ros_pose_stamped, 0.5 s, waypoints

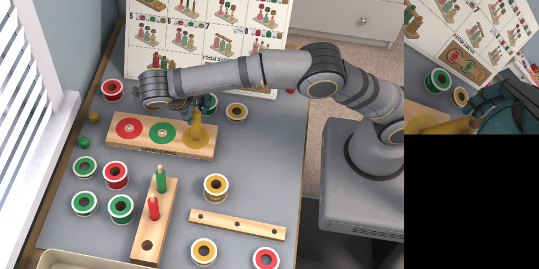R 497 22 894, -13 7 -99, -49 -87 1, 30, tips 12 17 104, 21 60 105, 5 60 105. Base. Camera 385 718 1848, 8 -56 -83, -99 -16 2
pose: {position: {x: 0.4973, y: 0.0216, z: 0.8945}, orientation: {x: -0.965, y: 0.252, z: 0.073, w: 0.015}}
gripper: {position: 0.0302}
thumb: {thumb_x: 0.0117, thumb_y: 0.0174, thumb_z: 0.1045}
index: {index_x: 0.0206, index_y: 0.0602, index_z: 0.1055}
middle: {middle_x: 0.0054, middle_y: 0.0603, middle_z: 0.1052}
base: {forward: 0.0000, left: 0.0000, turn_left: 0.000}

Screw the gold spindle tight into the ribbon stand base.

pose: {position: {x: 0.4992, y: 0.0219, z: 0.8945}, orientation: {x: -0.969, y: -0.116, z: 0.218, w: -0.030}}
gripper: {position: 0.0312}
thumb: {thumb_x: 0.0122, thumb_y: 0.0167, thumb_z: 0.1044}
index: {index_x: 0.0209, index_y: 0.0605, index_z: 0.1055}
middle: {middle_x: 0.0054, middle_y: 0.0601, middle_z: 0.1052}
base: {forward: 0.0007, left: -0.0003, turn_left: 0.000}
